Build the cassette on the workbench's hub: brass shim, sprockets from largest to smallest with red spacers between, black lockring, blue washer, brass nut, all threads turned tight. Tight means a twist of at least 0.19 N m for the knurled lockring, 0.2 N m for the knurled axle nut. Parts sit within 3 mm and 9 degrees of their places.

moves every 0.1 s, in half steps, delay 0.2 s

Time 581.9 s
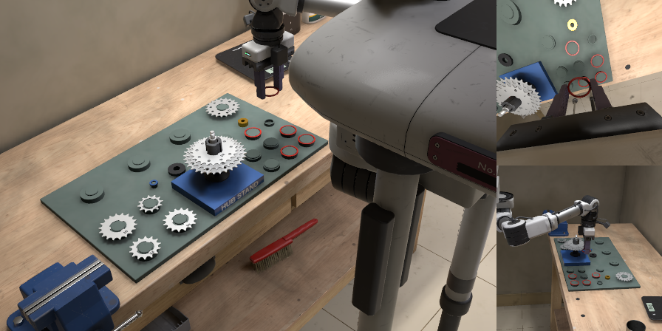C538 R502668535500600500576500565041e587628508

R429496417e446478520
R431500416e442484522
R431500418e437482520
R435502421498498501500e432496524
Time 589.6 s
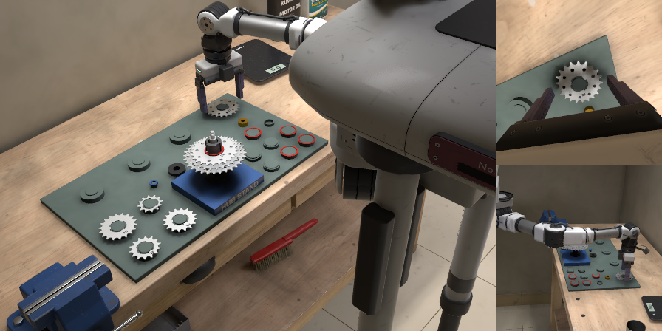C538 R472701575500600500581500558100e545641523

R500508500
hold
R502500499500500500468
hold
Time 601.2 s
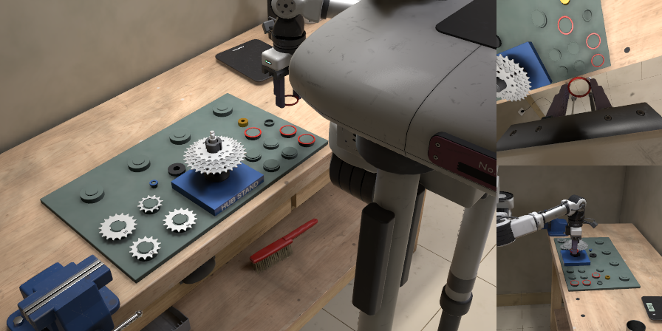C538 R511668525500600500576500565041e598627500

R406498441e422476541
R406502441e417478539
R408500441e412476534
R412500444e413480530
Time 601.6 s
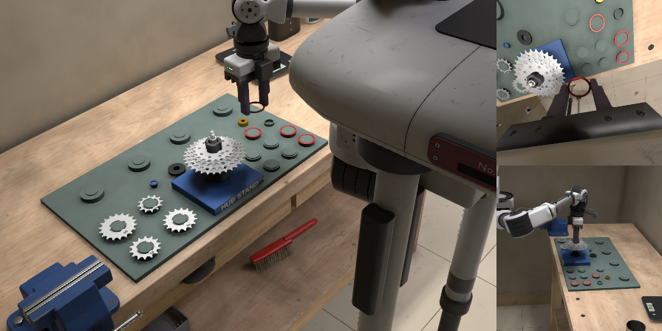C538 R492666513501600500576499565041e583621509

R423506450e419486523
R447522466e444498517
R471534482e468510511
R488534492e488514507
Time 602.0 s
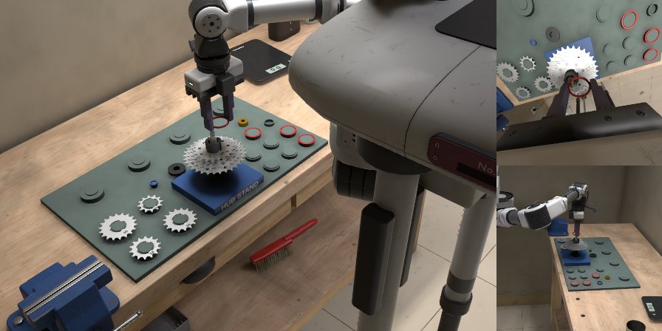C538 R474667502500600500576499565041e564616515

R497524499
R500514500
R500508500
hold
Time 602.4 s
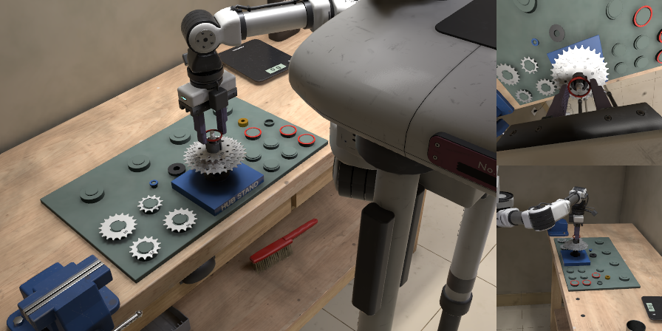C538 R472673500500600500576500565041e560618517

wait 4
R500502500
R500504500
R500508500
R500508500
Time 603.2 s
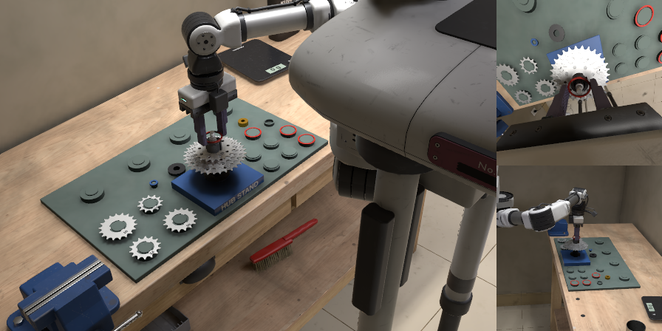C538 R472674500500600500576500565041e560619517

R500508500
R502506499
R502506499
R500504500
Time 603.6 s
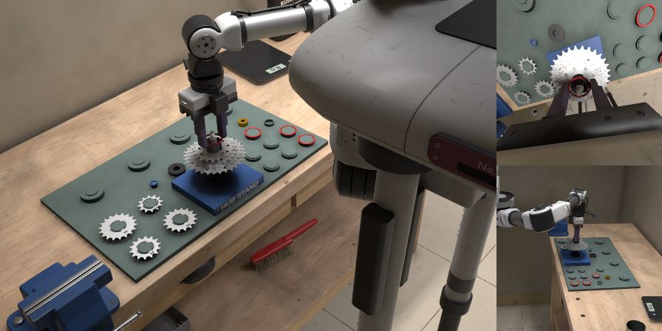C538 R472676500500600500576500565041e560619517

R498506501
R500508500
R500510500
R500510500
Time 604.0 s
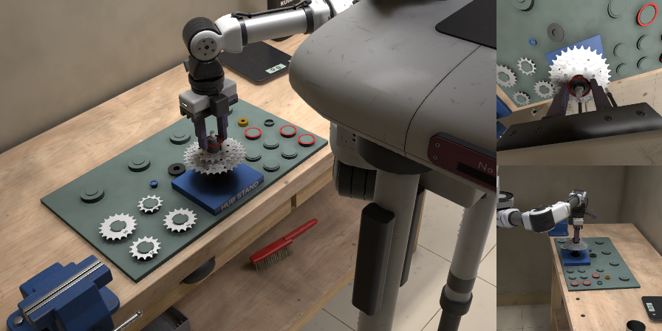C538 R472677500500600500576500565041e560620518

R500510500
R500510500
R500508500
hold
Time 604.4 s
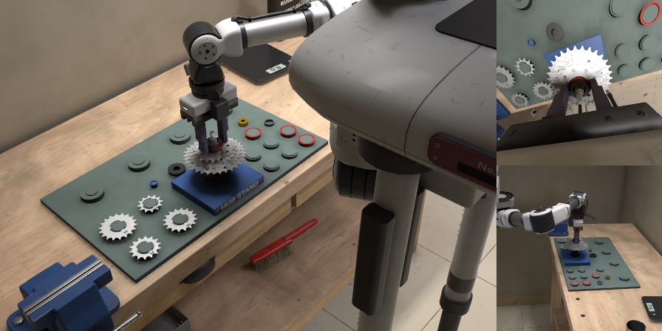C538 R472679500500600500576500565041e560621518

hold
hold
R500500500500500500510
hold
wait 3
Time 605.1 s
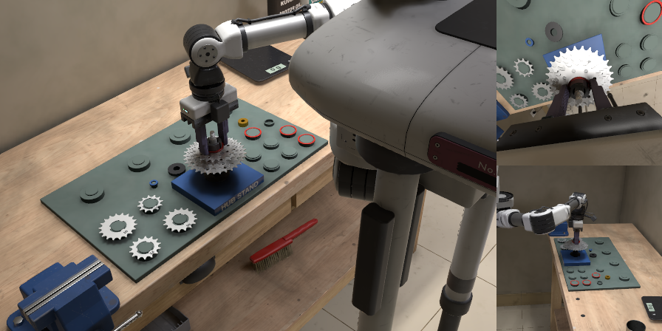C538 R472680500500600500576500565041e560622518

hold
R500488500
R500464500e500480494
R498444501e499470492
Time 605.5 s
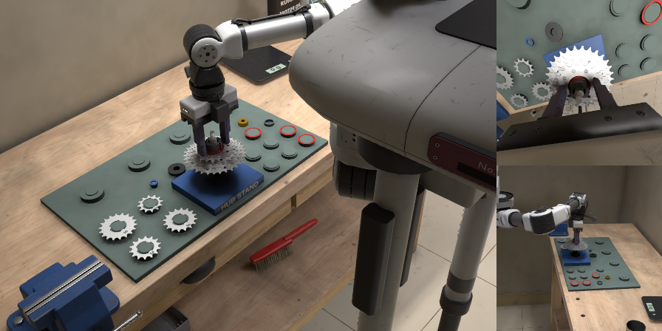C538 R472680500500600500576500565051e560622518

R495432498e494466492
R479440485500500500537e474468496
R452460463e442472500
R428488447499502498500e415478505
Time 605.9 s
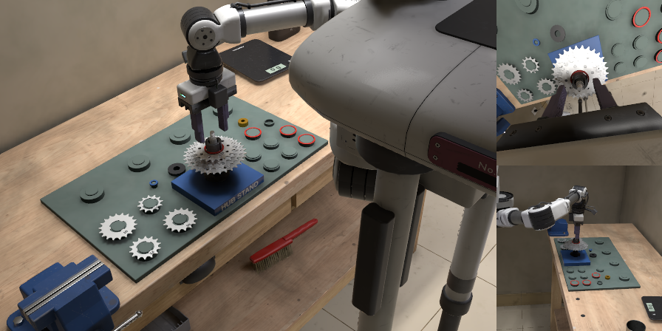C538 R472669500500600500576500565051e560616517

R415512440e398486505
R413532441500504500500e395496503
R415548442500506500500e398508499
R418558443e398516495
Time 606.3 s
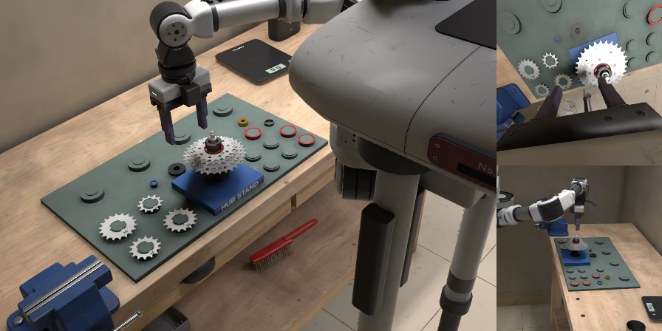C538 R458666491500600500577500564075e544612517

R418562443498504501500e401522491
R417562446499506503500e401526485
R417562446501506502500e400530479
R428564452501504502500e413532478
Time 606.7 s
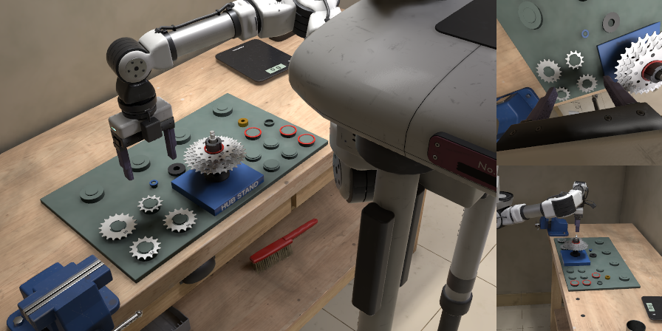C538 R440677479501600500579499562088e521614516

R446568464500504500500e434534482
R467560479e459530489
R485542491
R497524497
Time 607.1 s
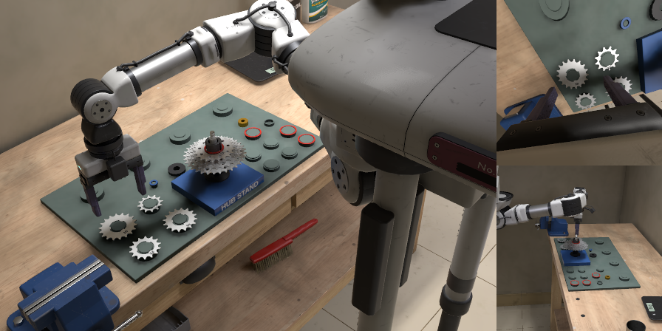C538 R425690469501600500581499559088e503621512

R500512500
hold
hold
R500502500
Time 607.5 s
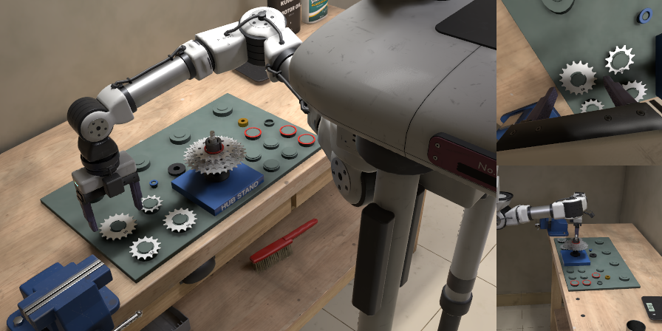C538 R423696467501600500581499558088e500624511

hold
R500500500
hold
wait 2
R498518501
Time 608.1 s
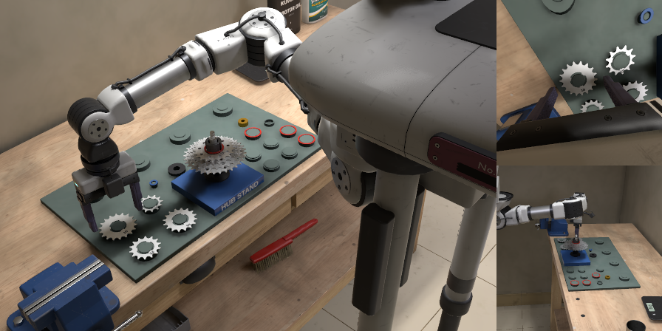C538 R423697468501600500581500558088e500624511

R497534503
R496536502
R498526501
R500514500501500502500
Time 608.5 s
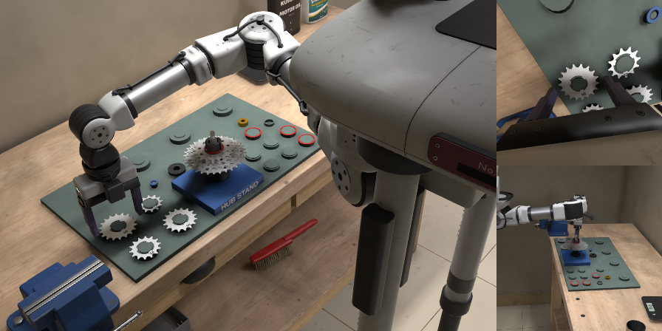C538 R422701468501600500581499558088e499626511

R502508499
hold
hold
R500500500500500500468
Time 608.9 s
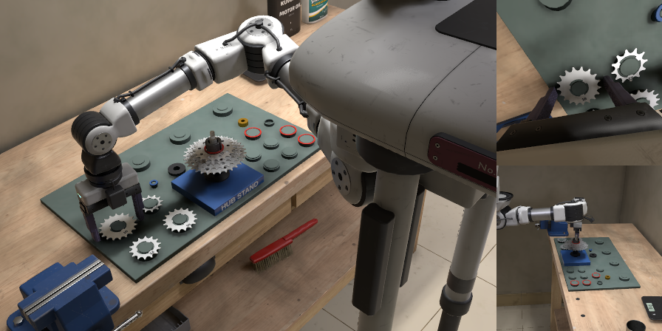C538 R422704468500600500581500558088e499628512

hold
hold
hold
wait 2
R500496500
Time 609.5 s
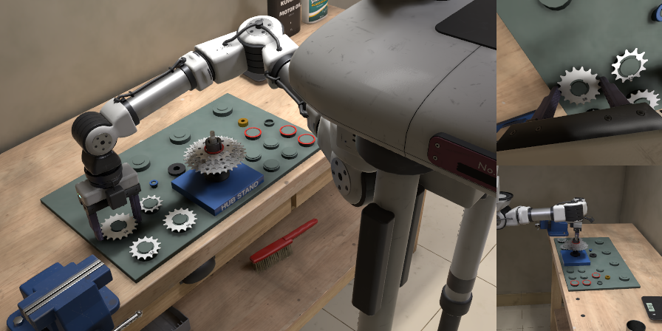C538 R422704468500600500581500558075e499628512

R500478500e501484497
R500454500e506474498
R503426503e512462497
R508404508e521452498
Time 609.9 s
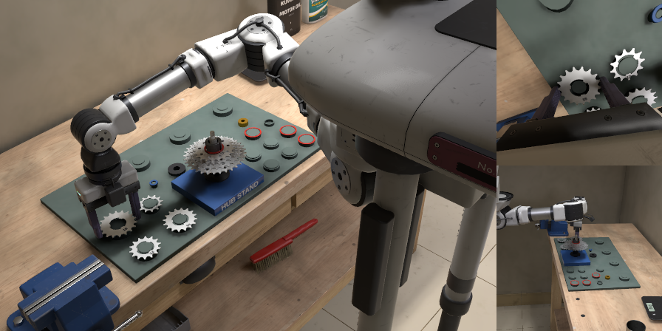C538 R422701468500600500581500558075e499627512

R516394513e530448498
R525396518e537450500
R542410528e551476513
R560426540e567500526
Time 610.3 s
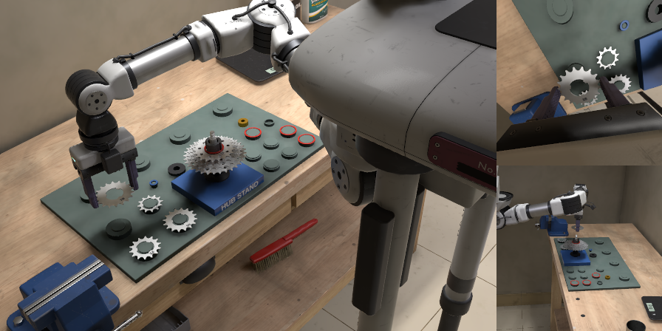C538 R425681470500600500581500558075e504618511

R578452552e586506529
R587474559e598504527
R590490560e604504522
R591496562e606508516
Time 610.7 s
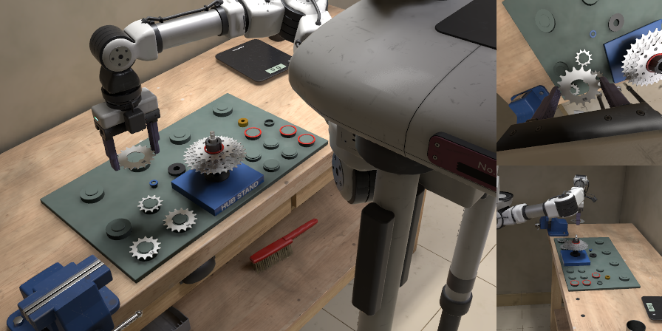C538 R439667479499600500581500558075e518615515

R591500562e608510509
R591500562e607514503
R584502556e598512496
R575508549e589502489
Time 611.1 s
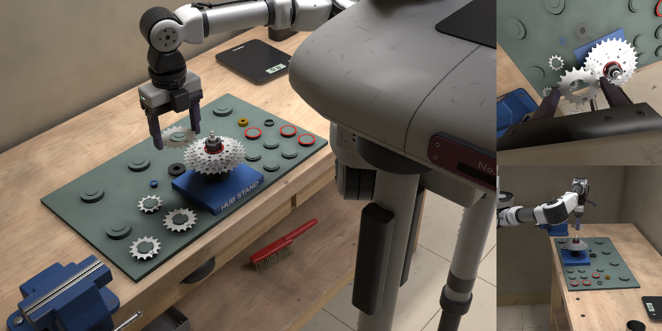C538 R458666491500600500581500558075e541616519

R548522532e562504492
R524536516e530514498
R509536505e510516502
R503526501e505512502
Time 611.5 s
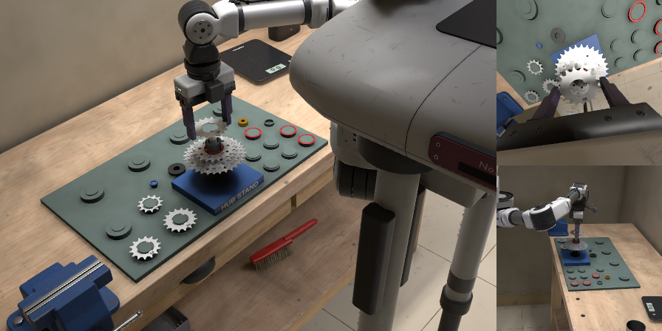C538 R471669500500600500581500558075e559618517

R500514500e501506502
R500508500e501504502
hold
hold
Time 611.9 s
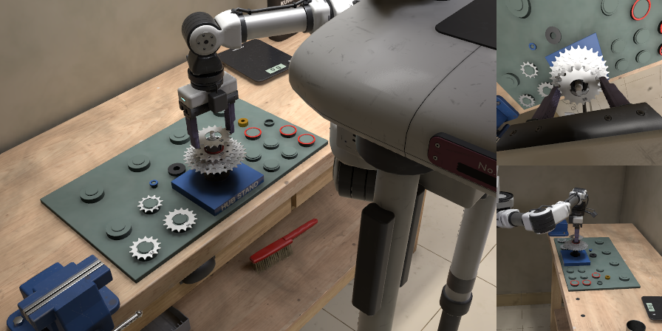C538 R472674500500600500581500558075e560621518

hold
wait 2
R498502501497500497500
R498506501491502493500
R499510498485502491500
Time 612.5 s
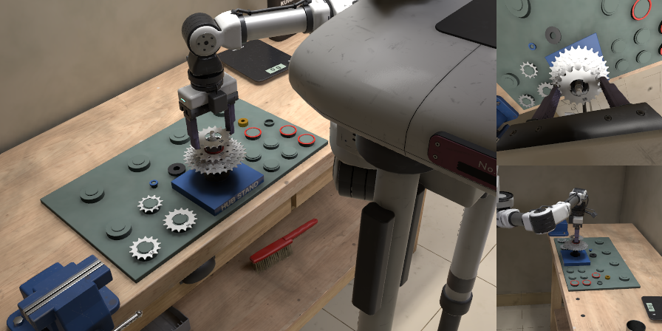C538 R472675500500600500581500558075e560621518

R499510498488502492500
R502506499493500494500
R502502499
R501502497
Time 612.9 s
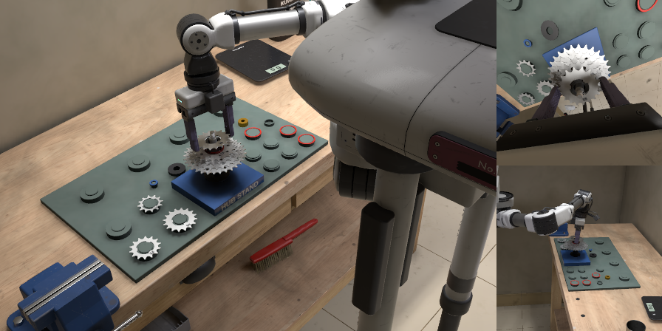C538 R472676500506599491582500557075e557623519

R501504497501500502500
R500504500
R500504500503500503500
R500504500507500506500
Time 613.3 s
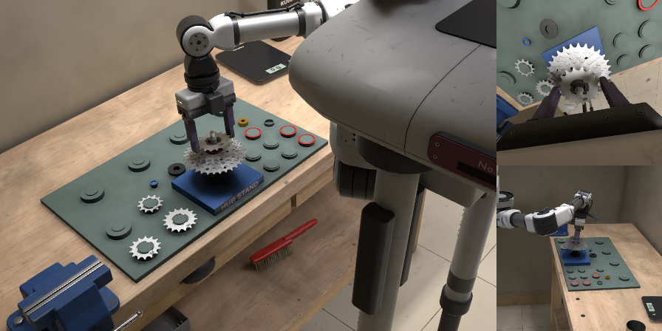C538 R472677500506599491582500558075e558624519

R500504500512500508500
R498506501512500508500
R498506501507500506500
R501508502
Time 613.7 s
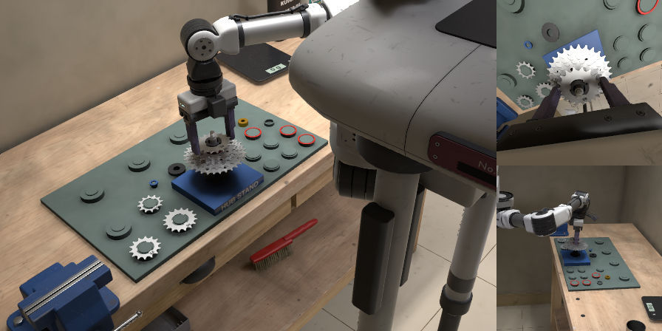C538 R472678500502600498582500558075e559624519

R501508502e504498498
R500506500502500499500
hold
hold
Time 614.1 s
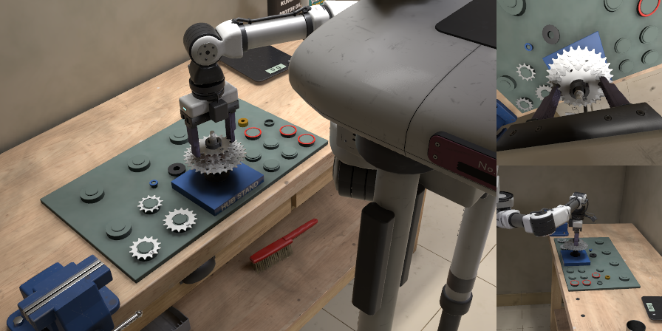C538 R472680500500600499582501558075e560624519

hold
R500500500500500500510
hold
hold
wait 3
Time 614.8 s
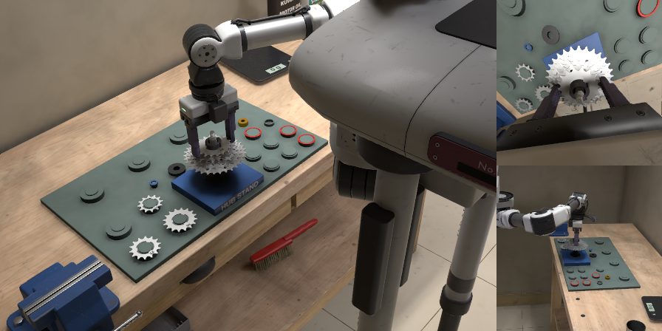C538 R472680500500600500582500557075e560623518

R500490500
R500472500
R501452502
R502438506
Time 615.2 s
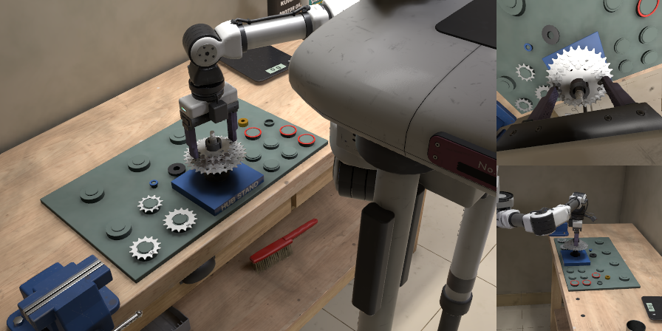C538 R472679500500600500582500558085e560623518

R508444520
R519468546500498500500e527492491
R528494568500496500467e536506492
R536514587500494500500e543522493
